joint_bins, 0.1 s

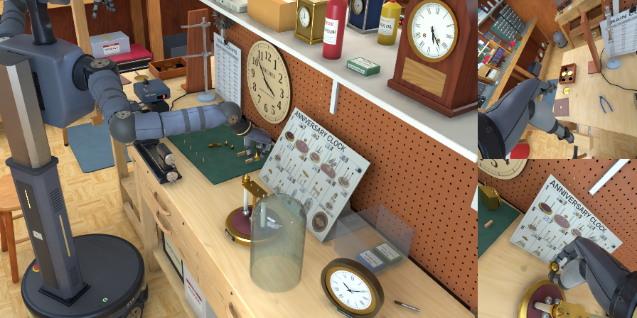R joints 96 132 -93 89 91 -53 -9, 173 -758 204, 2 -1 -100, 81 -59 2, 11, tips 15 27 124, 15 62 126, 7 45 64, -10 42 57, -21 42 52. L joints 109 43 -72 101 78 -98 56, 540 175 456, 0 0 -100, -100 0 0, 96, tips 15 12 123, 21 -106 124, 4 -106 125, -13 -107 122, -28 -104 102. Torso joints 716. Base. Camera -1114 -1381 1111, 74 40 -54, 48 -88 0

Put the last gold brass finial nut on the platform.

133 129 131 114 132 122 114 0 128 128 128 128 128 128 128 128 128 128 128 128 128 128 128 127 129 128 130 127 129 129 255 128 128 128 128 128 128 128 128 128 128 128 128 128 128 128 131 128 128 128
